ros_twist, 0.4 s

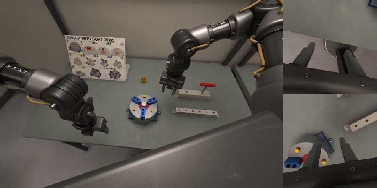R 434 -278 983, 1 0 -100, -62 -78 -1, 44. L 332 120 973, 0 0 -100, -38 -92 0, 69. Base. Head -17 56. Camera 119 -23 1509, 54 -17 -83, -30 -95 0

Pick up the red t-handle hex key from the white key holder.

right_twist: {linear: {x: -0.011, y: -0.249, z: 0.033}, angular: {x: 0.01, y: 0.00, z: 1.77}}
right_gripper: {position: 0.044}
left_twist: {linear: {x: 0.000, y: 0.000, z: 0.000}, angular: {x: 0.00, y: 0.00, z: 0.00}}
left_gripper: {position: 0.069}
cmd_vel: {linear: {x: 0.000, y: 0.000}, angular: {z: 0.000}}
head: {pan: 0.00, tilt: 0.00}
